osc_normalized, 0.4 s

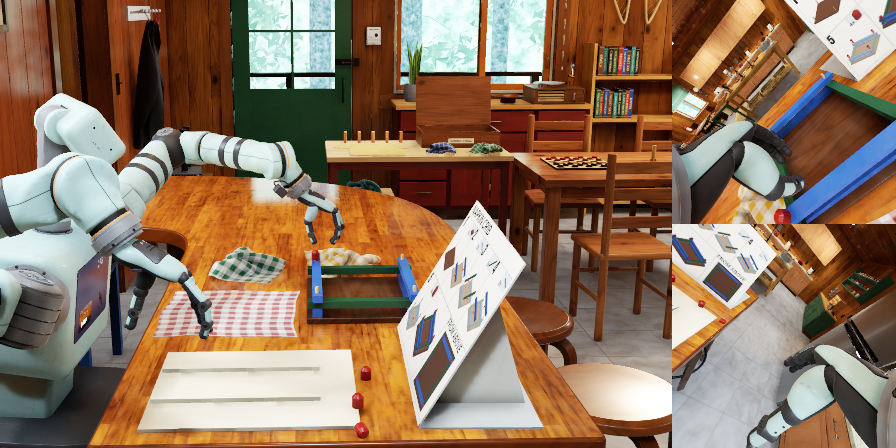R 360 -439 1243, 0 0 -100, 98 -17 0, 81, tips 13 -10 103, 18 89 104, 3 90 105. L 521 380 1132, 1 -1 -100, -99 -14 0, 28, tips 13 -19 104, 18 -60 105, 3 -60 106. Base. Camera 596 -1439 1626, -3 97 -24, 100 3 0

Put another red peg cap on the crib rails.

[0.002, -0.002, -0.001, 0.000, 0.000, 0.000, -1.00, 0.000, 0.000, 0.000, 0.000, 0.000, 0.000, 0.000, 0.000, 0.000, 0.067, -0.474, -0.008, 0.009, -0.004, -0.146, 0.29, 0.000, 0.000, 0.000, 0.000, 0.000, 0.000, 0.000, 0.000, 0.000, 0.000, 0.000, 0.000]
